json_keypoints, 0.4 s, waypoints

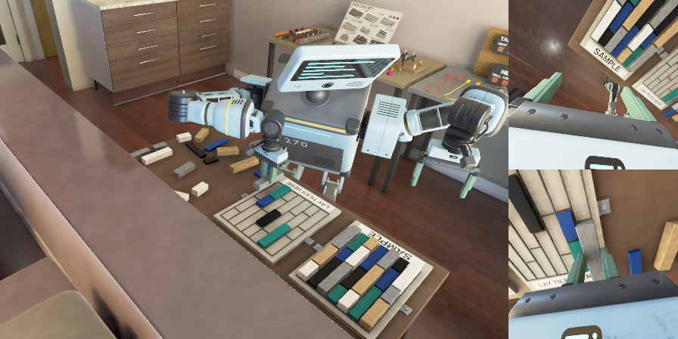R 366 -79 76, 0 0 -100, -42 -91 0, 28. L 453 412 260, 0 0 -100, 0 -100 0, 110. Base. Camera 1373 210 842, -77 -26 -58, -36 93 6
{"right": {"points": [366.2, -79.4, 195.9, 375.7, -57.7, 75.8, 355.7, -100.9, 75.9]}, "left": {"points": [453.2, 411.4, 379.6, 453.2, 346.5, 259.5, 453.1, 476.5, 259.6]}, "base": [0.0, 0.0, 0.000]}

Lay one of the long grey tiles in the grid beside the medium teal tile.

{"right": {"points": [366.1, -73.0, 180.3, 374.3, -53.7, 60.4, 357.0, -91.1, 60.3]}, "left": {"points": [452.2, 410.1, 380.4, 452.3, 345.2, 260.3, 452.2, 475.2, 260.5]}, "base": [-0.1, -0.3, 0.000]}
